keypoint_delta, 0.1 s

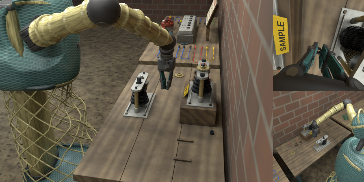R 136 667 1410, 0 100 1, -94 0 35, 15. Base. Camera 784, -1 44 90, 100 3 0

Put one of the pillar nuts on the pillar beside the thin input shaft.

R470465528485499505512499493 B500500500
